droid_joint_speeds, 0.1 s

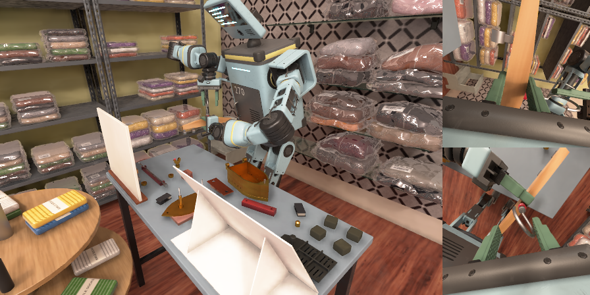R joints 122 22 -92 128 -75 83 55, 279 -42 296, 1 1 -100, 78 -63 0, 56. L joints 76 42 -103 118 -148 -17 -67, 322 -38 203, 1 -100 -1, -2 -1 100, 35. Torso joints 493. Base. Camera 816 1107 609, -42 -81 -40, -88 47 -3

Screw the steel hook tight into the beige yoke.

[-0.19, 0.08, -0.17, -0.31, -0.23, 0.02, -0.39, 0.49, 0.01, -0.02, 0.00, -0.03, 0.00, 0.00, 0.01, 1.00, 0.000, 0.000, 0.000, 0.00]
